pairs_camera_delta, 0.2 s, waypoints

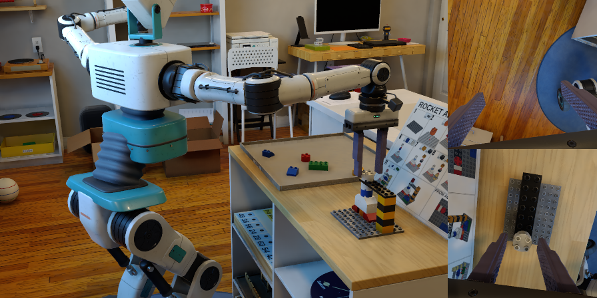R 380 55 1396, 3 95 31, -96 11 -24, 50. L -340 -315 2246, 3 95 32, 67 22 -71, 128. Base. Camera 640, -3 -95 -32

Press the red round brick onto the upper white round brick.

R: position x=-1 y=-26 z=-3 | L: position x=+0 y=+0 z=+0 | base forward=+0 left=+0 turn_left=+0.0
